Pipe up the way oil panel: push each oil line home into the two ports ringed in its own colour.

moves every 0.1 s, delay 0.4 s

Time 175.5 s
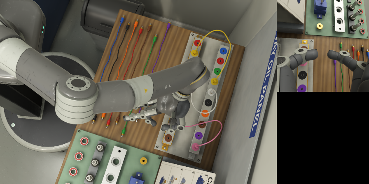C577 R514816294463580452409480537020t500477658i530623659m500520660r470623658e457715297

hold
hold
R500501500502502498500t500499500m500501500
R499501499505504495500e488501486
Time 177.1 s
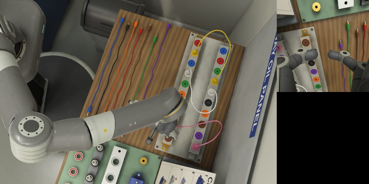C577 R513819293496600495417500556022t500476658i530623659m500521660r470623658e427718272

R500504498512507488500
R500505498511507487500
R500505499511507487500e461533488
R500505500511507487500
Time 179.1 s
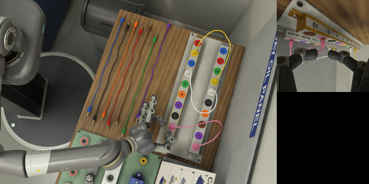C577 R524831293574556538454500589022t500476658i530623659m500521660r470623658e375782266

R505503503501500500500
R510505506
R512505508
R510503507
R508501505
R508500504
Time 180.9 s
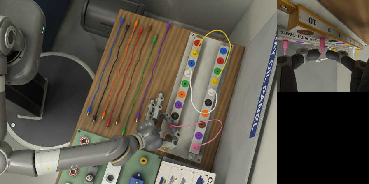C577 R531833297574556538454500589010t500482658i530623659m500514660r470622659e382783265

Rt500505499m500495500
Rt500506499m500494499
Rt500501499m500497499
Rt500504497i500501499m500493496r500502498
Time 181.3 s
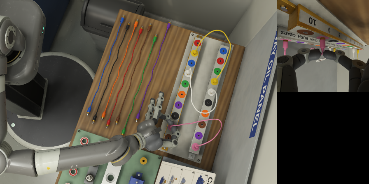C577 R531833297574556538454500589003t500484659i530623659m500510660r470622659e382783265

Rt500507495i500497503m500489493r500497502
Rt500506496i500492506m500492495r500493506
Rt500505497i500490508m500493496r500492506
R500502500t500504498i500493505m500494497
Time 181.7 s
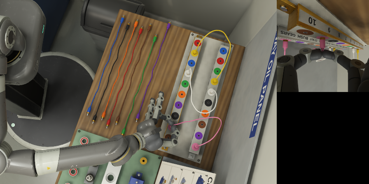C577 R531833297574556538454500589000t500486659i530623659m500508661r470622660e382783265

R500505500i500494504r500499501e500507503
R500508500i500498501r500498501e500506503
R500511500i500498501e501500500
R499512500i500498501r500499500e501499499
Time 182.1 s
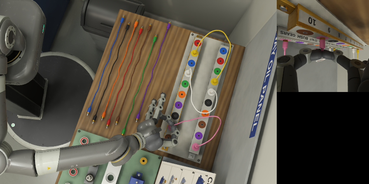C577 R531833298574556538454500589000t500487658i530615665m500507660r470613667e382783265

Rt500505498i500497502m500493497r500498501
Ri500497502m500492497r500497502
Rt500506497m500492496r500496502
Ri500498501m500491496
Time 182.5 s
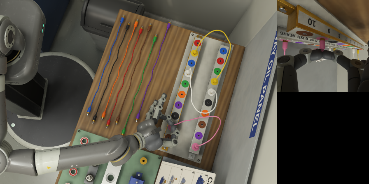C577 R531834298574555538455500589000t500487658i530610668m500507659r470610668e382783265

R499509500i500498501m500490496r500497502
R499504500t500507497i500497501m500490495r500498501
R500502500t500506497i500500499m500491496r500500501
Rt500501498i500509494m500499498r500508495
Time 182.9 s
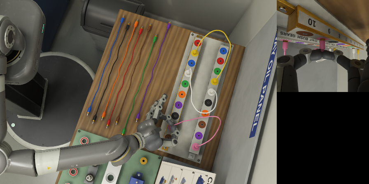C577 R531834298574555538455500589000t500487658i530607670m500507659r470607670e382782265

Rt500495500i500518488m500508500r500516489
Rt500493501i500517488m500511501
Rt500493500i500511491m500511501r500512490
Rt500494500i500505495
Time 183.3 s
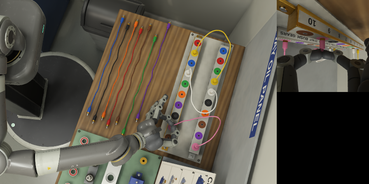C577 R531834298574556538454500589000t500487658i530607670m500507659r470608670e383781265

Rt500498500m500502500
R500499500
Rt500501500i500501500
hold
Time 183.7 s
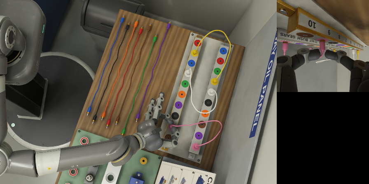C577 R531835298574556538454500589014t500481658i530623658m500517660r470622659e383782265

R498496499499500500500
R495490496498500500500
R494482492495500501500
R495476489490500503500e501463489
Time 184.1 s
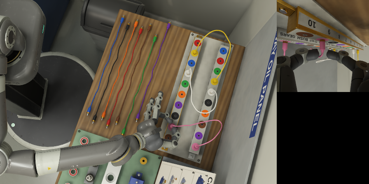C577 R531834298574556538454500589016t500479658i530626656m500518660r470624657e382782265

R496471487486500504500e504452488
R497467487485500505500e508448490
R497465488485500505500
R497464489484500505500
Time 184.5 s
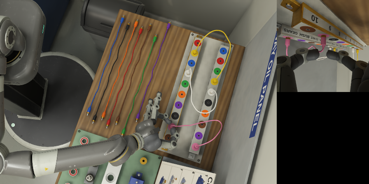C577 R529827294573560533454507589015t500480658i530625657m500518660r470624657e381772262

R497463489485499504500e509448500
R497462489487500504500e504456502
R498466491489500503500e505462504
R499475493493500502500e504472504
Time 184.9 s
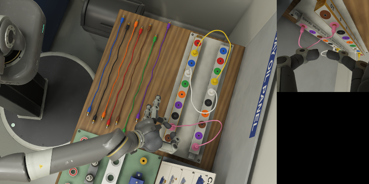C577 R527812288568571517453524585015t500480658i530625657m500518660r470624657e384747258

R499487497496500502500e501486502
R500495498e502494501
R500499499
R500500500
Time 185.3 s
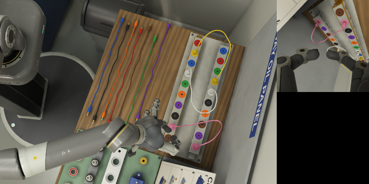C577 R526799284565576506452535580015t500480658i530625657m500518660r470624657e386731260

hold
R498500502500499501500
R496501504499497504500
R494503507498494508500
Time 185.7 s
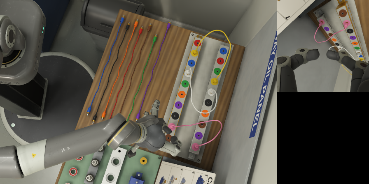C577 R526796283564577504451536580015t500480658i530625657m500518660r470624657e386729260

R491505511497491512500
R489505513497490514500
R488504514497490515500e521486505
R488505514496490515500e525488506
R488507515496490516500
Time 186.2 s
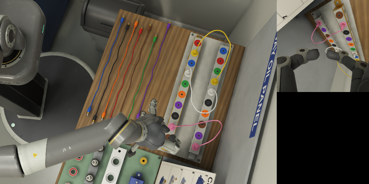C577 R523798287554584507441532574015t500480658i530625657m500518660r470624657e390724261

R488509515496490516500
R488512516496489515500
R487516516497489515500
R485520516497490516500e530498509
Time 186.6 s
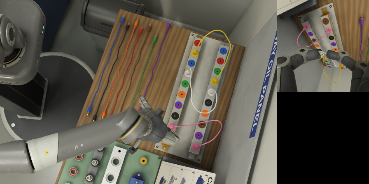C577 R517801293532594509424520562015t500480658i530625657m500518660r470625657e400718264

R484525518496490515500e533502510
R484531520496490515500e533505510
R483534520496490515500e534508511
R484535519496491514500e534511512
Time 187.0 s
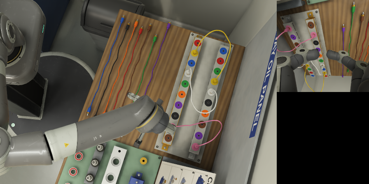C577 R510808300508599507412504548015t500480658i530625657m500518660r470625657e413715267

R486530517497492512500e528512510
R489521513498494508500
R494512507499497505500
R497505502
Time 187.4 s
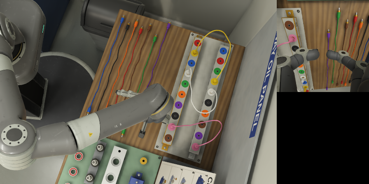C577 R503820308488599502407488535015t500480658i530625657m500518660r470625657e427719272

hold
hold
hold
R500509501
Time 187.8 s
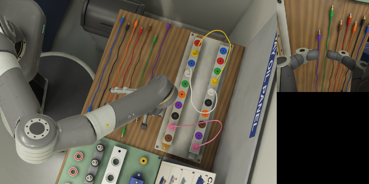C577 R499829312477597498407478529015t500480658i530625657m500518660r470625657e434722274

R500520502
R499529502e506521498
R498533502e505525497
R498531502e504521498
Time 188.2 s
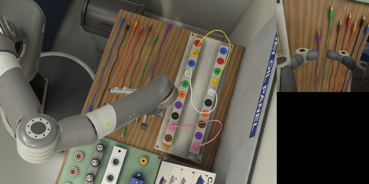C577 R499830312477597498407478529015t500480658i530625657m500518660r470625657e434723274

R499526502e505517500
R500519501e502514499
R500512500
R499506500
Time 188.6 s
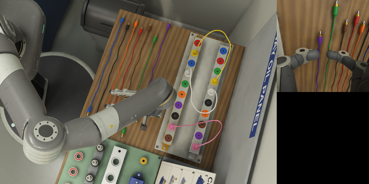C577 R499842313476597499407478529015t500480658i530625657m500518660r470625657e436732274

R499504500500499500500t500503501m500496500
Rt500504501m500495500
Rt500504501
Rt500504500m500495500
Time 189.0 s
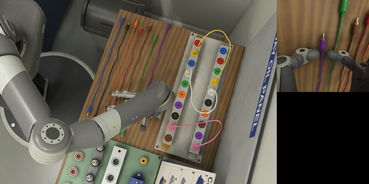C577 R499849313477597498407479529015t500481657i530625657m500518660r470625657e437736273

Rt500504500m500495500
Rm500495500
Rt500504500m500495500
Rt500504500m500495500
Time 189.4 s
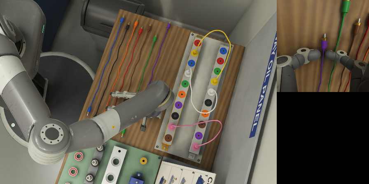C577 R499849313478598498406480528007t500483657i530625657m500514660r470625657e437736273

R498502500m500495500
R498501500t500504501m500495500
R498499500t500500499m500499499
R499495500t500504498i500498501m500493496r500497502
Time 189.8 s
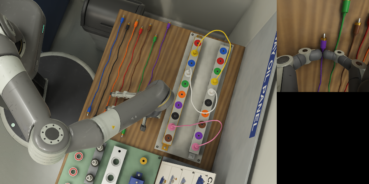C577 R499850313478598498406480528000t500486657i530625657m500508660r470625657e437736273

R499491500t500508495i500495505m500487492r500493506
R500482500t500510494i500491507m500484490r500493506
R502474498501501499500t500507496i500491507m500488493r500492506e494485499
R509466493503505496500t500505497i500492506m500492495r500492506e485485494
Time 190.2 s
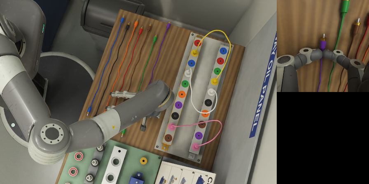C577 R499849313477597498406479528000t500487658i530624658m500507661r470624657e437735273

R516461489507508493500i500492505r500492506e477487490
R521461486509509490500i500492505m500491495r500492505e473490488
R522463485509510489500t500506497i500492505m500489494r500492505e473495488
R523464484510511489500t500507496i500492505m500488493r500492505e474498489
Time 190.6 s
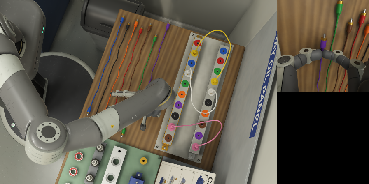C577 R500840313479598500407480529000t500487658i530615665m500507661r470616664e433729272

R523465484510511489500t500508495i500493504m500487491r500492505e475500490
R523465484510511489500t500509495m500486491r500492504e477502491
R523465485510511489500t500510494m500484489r500493503e479504492
R522466486509511489500i500498501r500495502e481505493
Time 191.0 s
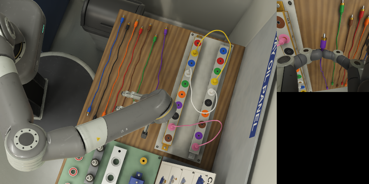C577 R509823307495599514410489541000t500487658i530605671m500507661r470607670e421725267

R520469487508510490500i500498501r500496502
R515477490506507492500i500498501
R510485494504505494500
R505493497t500508495i500498500m500486491
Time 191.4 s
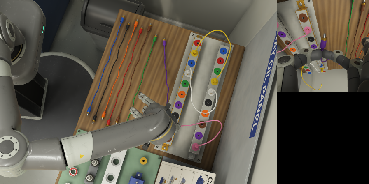C577 R521805299517594529418498557000t500488658i530600675m500507661r470597675e412726264

R501498499501500499500t500506497m500490494
Rt500505497i500498501m500492495
R500500500i500498501
hold
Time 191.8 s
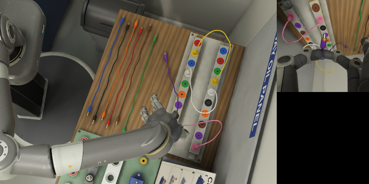C577 R526797296528590533423501563000t500488658i530598675m500507661r470594676e409727263

hold
hold
hold
R501500501500501499500
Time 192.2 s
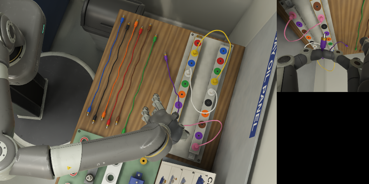C577 R526797296528590534422501563000t500487658i530595676m500507661r470594677e409727263

R503503505502503498500
R506506510504505496500
R510510516506507492500e490521494
R513512520508509490500m500491494
R514513522509511489500t500506496m500489493
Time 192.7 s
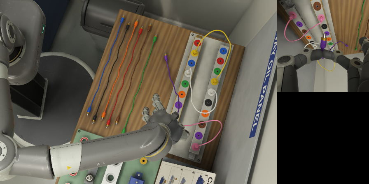C577 R527797296530589534423501564000t500488658i530594676m500507661r470594677e408728263

R514514523510511488500t500507496m500488493
R514515523510511488500t500508495m500487491
R514517523509511489500t500509495m500485491e493526497
R515520523509511489500t500510494m500484489
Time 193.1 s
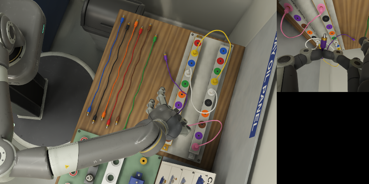C577 R533803305546580538434503575000t500488658i530594676m500507661r470594677e404737261

R514523522509510489500
R509525517507507491500
R505526511504504494500
R502526505502502497500e500523502
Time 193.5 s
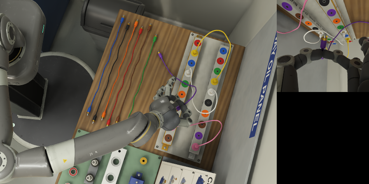C577 R539809314563567539446502584000t500488658i530594676m500507661r470594677e402748260

R500525502e499521502
R500522500t500507496m500488493e500516502
R500518500t500505497i500499500m500491495e501511502
R500510500
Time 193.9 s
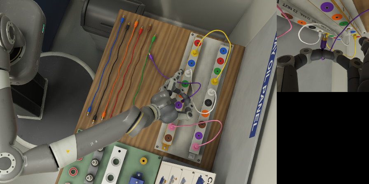C577 R543821320574556538454500589000t500488658i530594676m500507661r470594677e403758260

R500503500
Ri500501500
hold
hold
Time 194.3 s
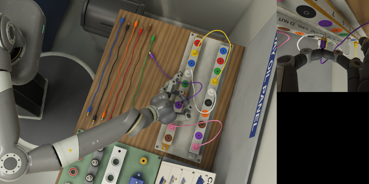C577 R543828321574555538454500589000t500488659i530594677m500507661r470594677e403763261

hold
hold
hold
R498504500
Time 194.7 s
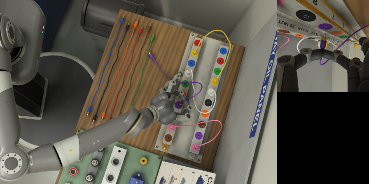C577 R543829320574556538454500589000t500488659i530595676m500507661r470594677e403763261

R498507499
R499507499
R499506500
R500505501
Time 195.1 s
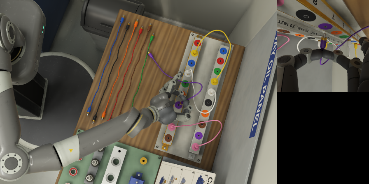C577 R543829320574556538454500589000t500487659i530595677m500507661r470594677e403763261

R500504500
R498502499
R495500498
R493500497t500506496m500489493
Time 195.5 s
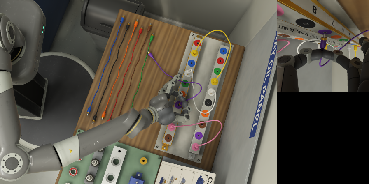C577 R543832320574555538454500589000t500487659i530595677m500507661r470594677e403765262

R493501497t500507495m500488492
R494502498t500508495m500486492
R493503498t500509494m500485490
R493504497t500510494m500484490e491504499
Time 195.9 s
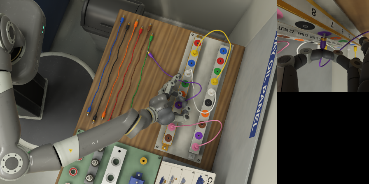C577 R542832320574555538454500589000t500487659i530595677m500507661r470594677e401764261

R493503497
hold
hold
hold
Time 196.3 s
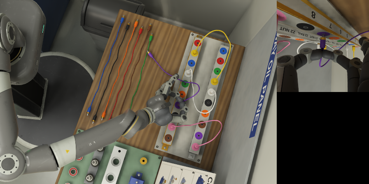C577 R539832319574555538454500589000t500487659i530595677m500507661r470594677e399765261

R498507499
R497511499
R497513498
R498514498
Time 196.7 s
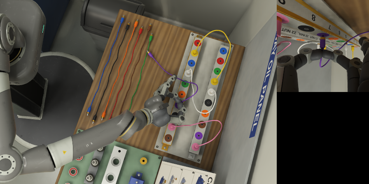C577 R538831319574555538454500589000t500488659i530595677m500507661r470594677e398765261

R499514498
hold
hold
R498506499
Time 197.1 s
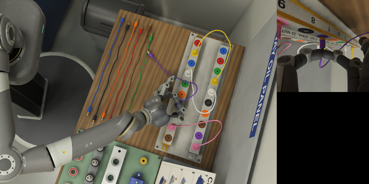C577 R538833319574555539454500589000t500488658i530595677m500507661r470594677e397766261

R499503500r500501500
R499502500t500506496i500508496m500490493r500508496
Rt500498498i500517491m500502497r500517491
Rt500493500i500528482m500510499r500522486
